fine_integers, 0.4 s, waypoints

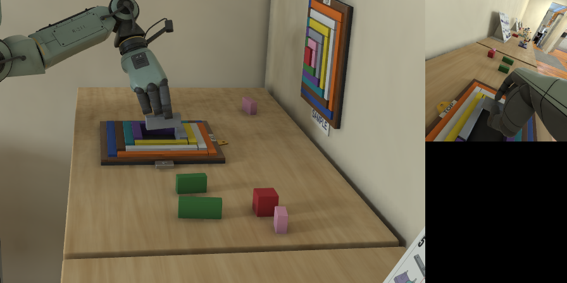R 306 318 71, 20 25 -95, 77 -64 -1, 6, tips 22 37 129, 24 70 131, 8 54 76, -13 51 67. Base. Camera 1295 -821 542, -57 75 -33, 79 61 5
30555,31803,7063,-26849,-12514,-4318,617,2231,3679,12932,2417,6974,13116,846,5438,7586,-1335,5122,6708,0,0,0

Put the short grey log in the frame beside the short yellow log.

31091,30505,6803,-27391,-11726,-4476,0,2316,4414,12613,2529,6337,12793,848,5447,7588,-1333,5125,6699,-3,-5,0
